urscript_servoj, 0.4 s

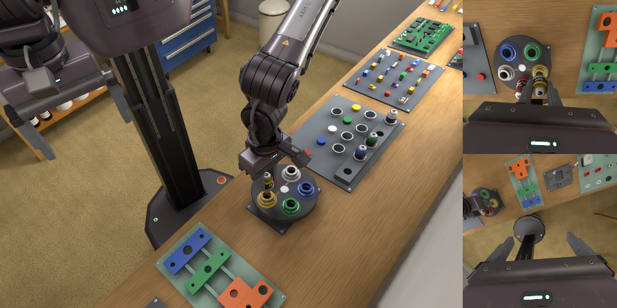R joints -28 136 50 123 -75 38 159, 394 -206 1258, 0 0 -100, 0 -100 0, 110. L joints 80 22 -99 88 -77 -9 163, 469 67 979, 0 0 -100, 13 -99 0, 27. Torso joints 882. Base. Camera 813 -184 1581, -58 29 -76, 55 83 -10
servoj([-0.4968, 2.3678, 0.8744, 2.1536, -1.3019, 0.6610, 2.7778]) # right
rq_move(0) # right
servoj([1.3934, 0.3899, -1.7203, 1.5337, -1.3469, -0.1574, 2.8379]) # left
rq_move(193) # left
set_torso([0.882])
set_base([0.000, 0.000, 0.0000])

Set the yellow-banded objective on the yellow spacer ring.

servoj([1.3644, 0.3818, -1.7327, 1.5072, -1.3188, -0.1767, 2.8261]) # left
rq_move(255) # left
set_base([0.000, 0.000, -0.0002])
